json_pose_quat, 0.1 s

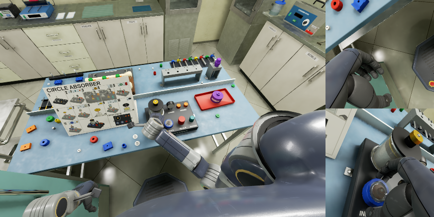R 419 -77 73, 0 0 -100, 93 -37 0, 58, tips 15 10 125, 24 83 125, 7 83 125, -10 40 66, -22 39 60. L 157 252 93, -47 0 -88, -88 0 47, 40, tips 15 -19 124, 21 -74 125, 4 -74 126, -12 -75 122, -27 -77 109. Base. Head -18 56. Camera 98 -21 738, 53 -17 -83, -31 -95 0
{"right": {"position": [0.419, -0.077, 0.073], "rotation": [0.002, -0.827, -0.562, 0.000], "gripper": 0.058, "thumb": [0.015, 0.010, 0.125], "index": [0.024, 0.083, 0.125], "middle": [0.007, 0.083, 0.125], "ring": [-0.010, 0.040, 0.066], "little": [-0.022, 0.039, 0.060]}, "left": {"position": [0.157, 0.252, 0.093], "rotation": [0.170, 0.687, -0.686, -0.170], "gripper": 0.040, "thumb": [0.015, -0.019, 0.124], "index": [0.021, -0.074, 0.125], "middle": [0.004, -0.074, 0.126], "ring": [-0.012, -0.075, 0.122], "little": [-0.027, -0.077, 0.109]}, "base": [0.000, 0.000, 0.000], "head": [-0.319, 0.983]}

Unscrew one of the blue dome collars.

{"right": {"position": [0.421, -0.078, 0.073], "rotation": [0.002, -0.934, -0.358, 0.000], "middle": [0.006, 0.083, 0.125], "ring": [-0.010, 0.040, 0.065], "little": [-0.021, 0.040, 0.060]}, "left": {"rotation": [0.171, 0.687, -0.685, -0.171], "thumb": [0.015, -0.019, 0.125], "index": [0.021, -0.074, 0.126]}}
